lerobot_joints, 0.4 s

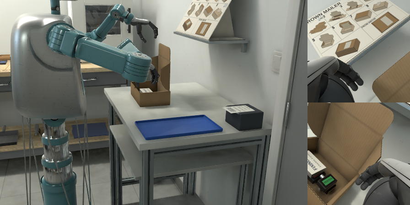R joints 74 44 -80 132 37 -78 86, 427 -85 1052, 5 22 -97, 99 11 7, 63, tips 15 8 125, 21 86 125, 5 86 126. L joints 63 42 -31 117 50 -79 39, 543 177 1229, 33 -26 -91, -90 21 -39, 45, tips 15 -17 124, 21 -77 125, 4 -77 125. Torso joints 383. Base. Camera -84 -1526 1442, 34 89 -30, 93 -35 1
{"right_j1.pos": 74.0, "right_j2.pos": 43.9, "right_j3.pos": -80.1, "right_j4.pos": 132.4, "right_j5.pos": 37.2, "right_j6.pos": -78.4, "right_j7.pos": 85.5, "right_grip.pos": 65, "right_thumb_x.pos": 15.1, "right_thumb_y.pos": 8.0, "right_thumb_z.pos": 124.5, "right_index_x.pos": 21.3, "right_index_y.pos": 85.9, "right_index_z.pos": 125.4, "right_middle_x.pos": 4.6, "right_middle_y.pos": 85.7, "right_middle_z.pos": 125.7, "left_j1.pos": 62.5, "left_j2.pos": 42.4, "left_j3.pos": -31.4, "left_j4.pos": 117.2, "left_j5.pos": 49.8, "left_j6.pos": -78.7, "left_j7.pos": 38.7, "left_grip.pos": 47, "left_thumb_x.pos": 15.3, "left_thumb_y.pos": -17.0, "left_thumb_z.pos": 124.1, "left_index_x.pos": 21.1, "left_index_y.pos": -77.1, "left_index_z.pos": 125.4, "left_middle_x.pos": 4.2, "left_middle_y.pos": -76.9, "left_middle_z.pos": 125.2, "t1.pos": 383.3, "forward.pos": 0.0, "left.pos": 0.0, "turn_left.pos": 0.0}

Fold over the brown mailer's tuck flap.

{"right_j1.pos": 71.2, "right_j2.pos": 65.8, "right_j3.pos": -76.8, "right_j4.pos": 129.1, "right_j5.pos": 54.3, "right_j6.pos": -44.2, "right_j7.pos": 63.1, "right_grip.pos": 66, "right_thumb_x.pos": 15.1, "right_thumb_y.pos": 8.1, "right_thumb_z.pos": 124.5, "right_index_x.pos": 21.2, "right_index_y.pos": 86.5, "right_index_z.pos": 125.4, "right_middle_x.pos": 4.6, "right_middle_y.pos": 85.9, "right_middle_z.pos": 125.7, "left_j1.pos": 69.4, "left_j2.pos": 28.3, "left_j3.pos": -42.2, "left_j4.pos": 111.0, "left_j5.pos": 32.9, "left_j6.pos": -82.5, "left_j7.pos": 44.3, "left_grip.pos": 47, "left_thumb_x.pos": 15.4, "left_thumb_y.pos": -16.7, "left_thumb_z.pos": 124.1, "left_index_x.pos": 21.1, "left_index_y.pos": -76.9, "left_index_z.pos": 125.2, "left_middle_x.pos": 4.2, "left_middle_y.pos": -77.1, "left_middle_z.pos": 125.3, "t1.pos": 383.9, "forward.pos": -0.1, "left.pos": 0.3, "turn_left.pos": 0.0}
